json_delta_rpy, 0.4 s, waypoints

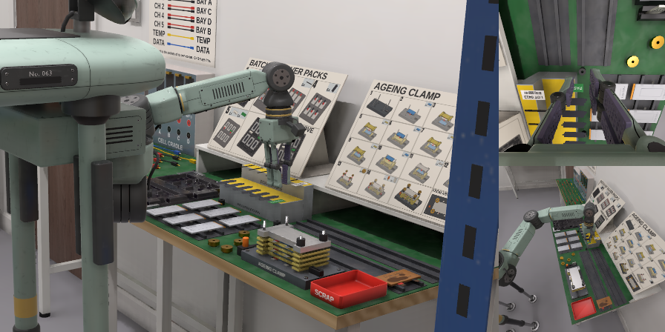R 769 146 926, 3 -8 -100, -100 4 -3, 24. Base. Camera -547 -1298 1424, 63 74 -23, 77 -64 4

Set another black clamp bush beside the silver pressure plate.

{"arm": {"position": {"x": 1.8, "y": 1.6, "z": -101.5}, "rotation": {"roll": 4.3, "pitch": 1.7, "yaw": -9.2}}, "base": {"forward": -0.2, "left": 0.2, "turn_left": 0.0}}
